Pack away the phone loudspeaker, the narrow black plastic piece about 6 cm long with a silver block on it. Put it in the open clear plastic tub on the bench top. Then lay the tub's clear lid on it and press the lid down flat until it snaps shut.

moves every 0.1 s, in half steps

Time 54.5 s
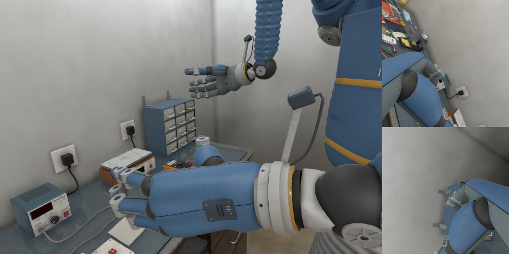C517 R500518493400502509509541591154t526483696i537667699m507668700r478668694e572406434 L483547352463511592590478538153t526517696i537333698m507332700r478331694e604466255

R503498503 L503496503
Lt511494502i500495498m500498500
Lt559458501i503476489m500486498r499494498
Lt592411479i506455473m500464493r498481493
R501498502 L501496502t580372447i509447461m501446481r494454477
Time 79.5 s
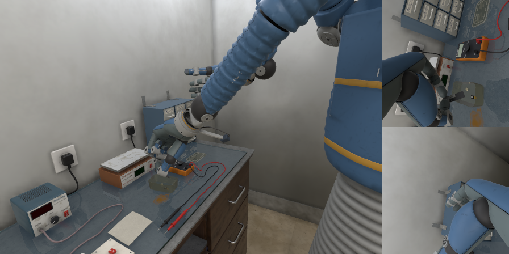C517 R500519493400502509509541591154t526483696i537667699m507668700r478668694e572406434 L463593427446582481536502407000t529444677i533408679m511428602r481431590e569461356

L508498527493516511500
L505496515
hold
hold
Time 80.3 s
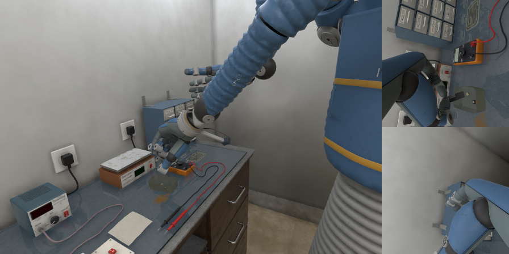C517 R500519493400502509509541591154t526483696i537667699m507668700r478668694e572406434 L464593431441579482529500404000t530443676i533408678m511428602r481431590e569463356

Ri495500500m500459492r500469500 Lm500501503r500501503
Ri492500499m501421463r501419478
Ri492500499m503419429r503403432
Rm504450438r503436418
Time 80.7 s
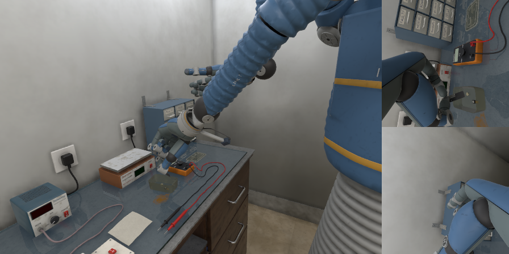C517 R500519493400502509509541591116t526483696i529663699m508587661r479585668e572406434 L464593431441579482528500404000t530443676i533408678m511429605r481432593e569463356

Rr503479439
Rm501496489r501498481
Rm500499492r501500493
Rt500504501i499495501r500500497 L502498499
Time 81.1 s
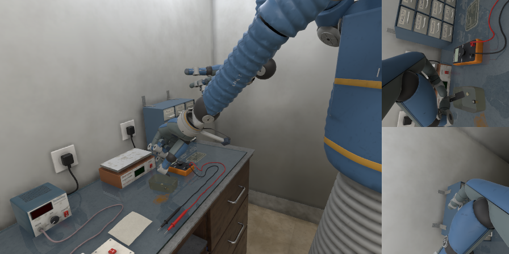C517 R500519493400502509509541591108t527482696i527663699m511570624r482564610e572406434 L464593431441579482529500404000t530443676i533408678m511429605r481432593e569463356

Rt500512502i499487501 L501514504501502502500
L502530506501504502500
Rt500514501i500494499 L502540506i500504499
Rt499511500i500492499 L501538504501504502500t500495498i500505498m500499499r500500499
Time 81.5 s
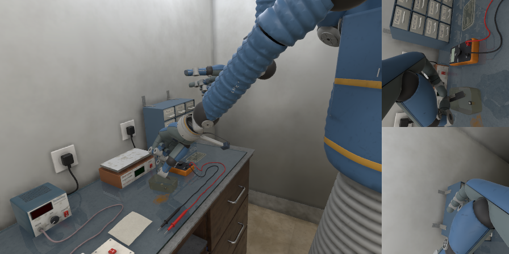C517 R500519493400502509509541591088t527496698i526650700m510570620r482564607e572406434 L463597432441579483527500404000t530443676i533408678m511429605r481432593e569468356

Rt499510500i500490500 L502534501m500499498r500499498
Rt500509500i500489500 L504530499t501494497i501506497
Rt500509500i500489500 L504520499t501493497i501507497m500500498r500499498
Rt500509500i500489500 Lt501494498i501506497
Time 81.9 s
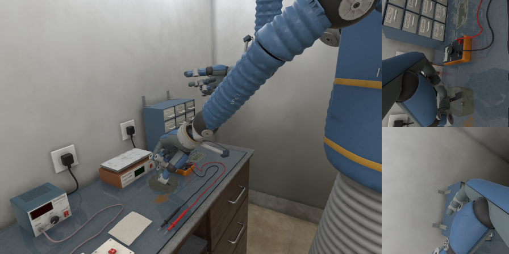C517 R500519493400502509509541591069t526509699i526637700m510570620r482564607e572406434 L463604432441579484526500403000t529443676i533408679m511428603r481431591e568475356

Rt500509500i500489500 Lt501496498i501504498
Rt500509500i500488495 Lt501497499m500500501r500501501
Rt500509499i502488488 Lm500500502r500501502
Rt500509500i501493491
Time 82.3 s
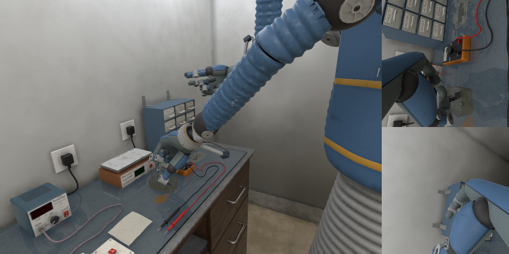C517 R500519493400502509509541591049t526520698i527620694m510570620r482564607e572406434 L463604432440579484526500403000t530443676i533408679m511428603r481432591e568475355

Rt501509495i502497492 Lm500500502
R503494497t502510489
R505492496t502507495i501496497m500500499r500500499 L502496499
Rt499496504i500500499r500501500
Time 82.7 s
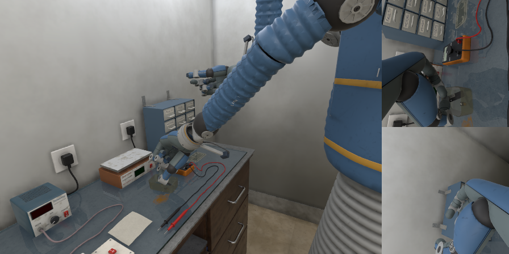C517 R500518493400502509509541591035t528532690i529616686m510570620r482564606e573405433 L463604432440579484526500403000t530444677i533408678m511428605r481432592e568475355

Rt500498501r500501500
Rt500504492i499500500r500500501
Rt501515492i501491498m500500497r500500497
Rt500502494i500501500m500500501r500499500
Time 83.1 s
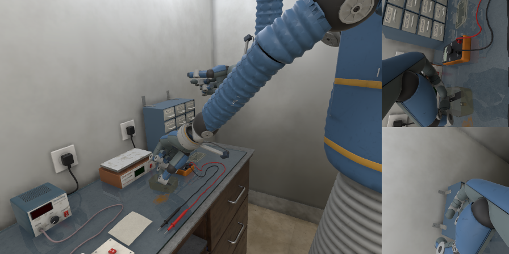C517 R500518493400502509509541591031t528535687i529614686m510570619r482565606e573405433 L463604432440579484526500403000t530444677i533408678m511428605r481432592e568475355

Rt500498497m500500501
Rr500500502
R504500499502498499500 Lt500498499i500502499r500500501
R504508501505494494500e480510517 L501494498t500499500i500501500r500500501
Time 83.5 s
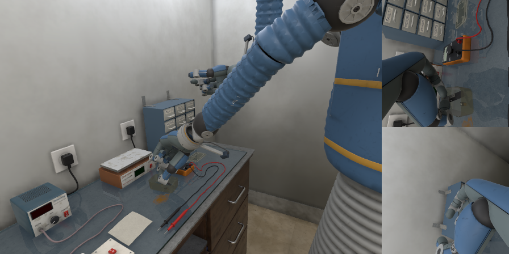C517 R500518493400502509509541591034t528533684i529617686m510570619r482565607e573405433 L463604432440579484526500403000t530444677i533408678m511428605r481432593e568475355

R505520503509490489500e469514530 L501492498t500501500i500499500r500500499
R506532505513484481500e459516550 L501490498t500503500i500497500r500500499
R506544505518478476500e451520565 L504484499t500504500i500496500
R506548505519476473500e453522565 L504472499t500510500i499489500m500501506r500502506
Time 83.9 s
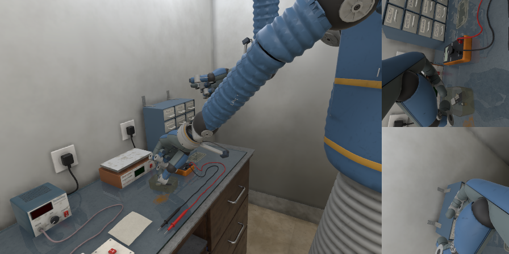C517 R500524493401512501505534594034t528533684i529617686m510570619r482565607e567407440 L463603432440579484526500403003t529446677i533405679m511428605r481432592e568474355

R506552505521474473500e459528544 L503454497502498499500t500513500i498486500m500501509r501503510
R506552505523474472500e470530518 L503428495507496496500t500510500m500501511r501503510
R506552505522474470500e476530505 L507410488515492493500m500500508r500501507
R506552505522474470500e481526499 L519402467524490489500m500500505r500500505
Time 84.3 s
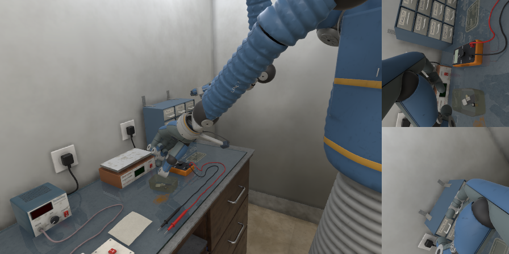C517 R501535494405529487493521598034t528533684i529617686m510570619r482565607e562412445 L463592432441580486528504404021t529458677i531392679m511430616r482436603e568465352

R505552503522474470500 L535410443529488487500m500500503
R503552503522476470500 L552434417529488487500
R502550501522478470500 L565458403529488487500
R501552504522478470500 L572476394528488487500
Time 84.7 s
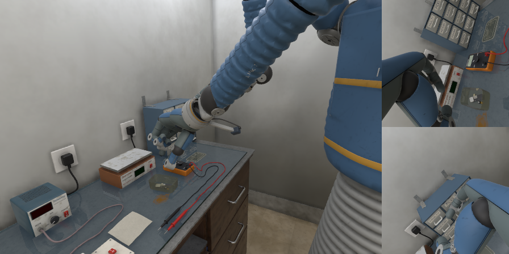C517 R501546494415548477479511597034t528533684i529617686m510570619r482565607e559416446 L472580421447585496536518409022t529458677i531391679m511430619r482435606e569458325

R501552504522476470500 L576480393529488487500
R500552506524476470500 L576480391528490487500
R499552504524476468500e499518482 L578480391527490486500
R501552502524476470500 L578482391527490486500
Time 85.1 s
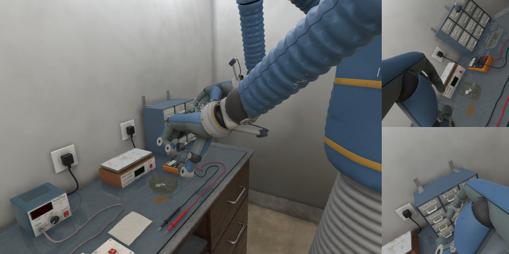C517 R502558494430565472465503594034t528533684i529617686m510570619r482565607e557419446 L485576403452588507544531416022t529458677i531391679m511430619r482435606e577463293

R500552500524476470500 L577480389529488485500
R498554501524476470500 L579482388529488487500
R498554501524476470500 L577482389528488487500
R498554501524476470500 L580484390528490487500
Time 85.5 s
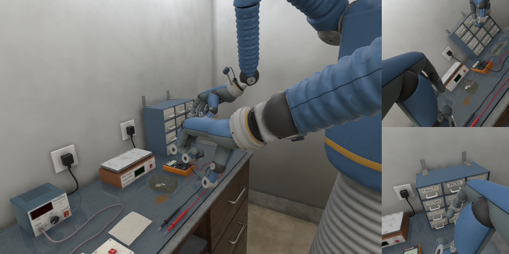C517 R502569494448581471450499587034t528533684i529617686m510570619r482565607e555423444 L498572384457588519553542426022t529458677i531391679m511430619r482435606e594472265

R498554501525476472500e493516492 L576482393527490486500
R498556499524476470500e493518496 L572484401525490486500
R498556499525476472500 L563486412522492489500
R496556499523476472500 L551490434518494490500
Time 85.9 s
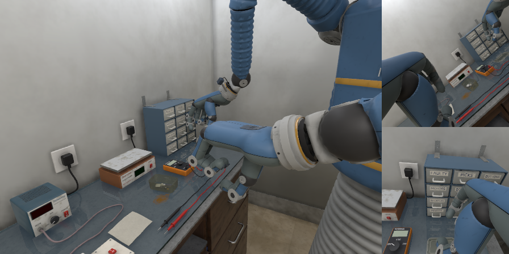C517 R502581494468592477436498577034t528533684i529617686m510570619r482565607e554425444 L511569367461587530560549436022t529458677i531391679m511430619r482435606e615480246

R496556499523474472500 L536494454513496494500
R496556499522474470500 L520498475507498496500
R496558499525474472500
R497554497523476474500
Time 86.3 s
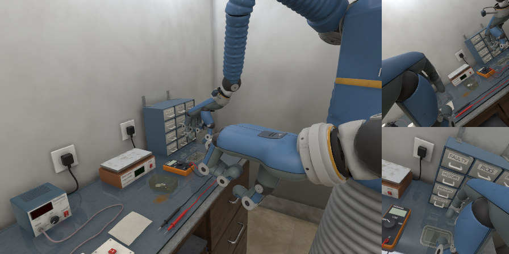C517 R503592494490598486424501565034t528533684i529617686m510570619r482565607e553431441 L515568360463586535562551441022t529458677i531391679m511430619r482435606e624484241

R497550497520480477500
R498536499516484483500
R500524500511488488500 L504496501
R502512501
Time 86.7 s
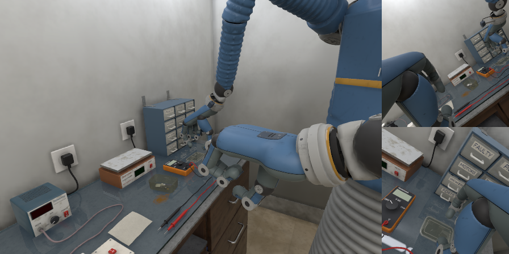C517 R503600494504600495418506557034t528533684i529617686m510570619r482565607e552437436 L515568360463586535563550441022t529458677i531391679m511430619r482435606e624483241

R502504501504498499500
hold
hold
hold
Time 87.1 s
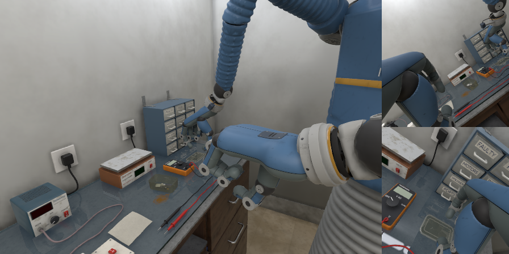C517 R503601494505600497417505556034t528533684i529617686m510570619r482565607e552438435 L516568360463586535563550441022t529458677i531391679m511430619r482435606e624483241

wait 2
R501498502 L501498504
R501498504 L502498506
hold
L501496504
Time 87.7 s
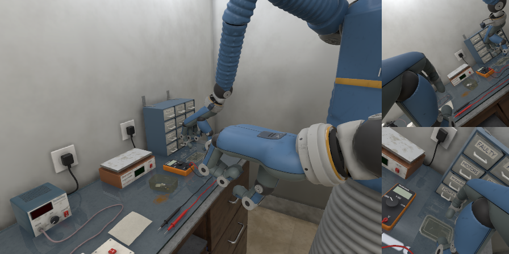C517 R503601495504600497417505556034t528533684i529617686m510570619r482565607e552439435 L515568361463586535563550441022t529458677i531391679m511430619r482435606e624483241

hold
hold
R501502502
R494516502500498500500
R490532503500496500500
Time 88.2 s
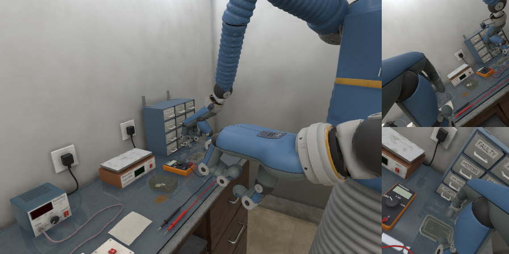C517 R502602495504600497417505556034t528533684i529617686m510570619r482565607e552439435 L515568361463586535563550441022t529458677i531391679m511430619r482435606e624483241

R490538503e484548503
R495534504e488548495
R499528502e491542492
R501526502
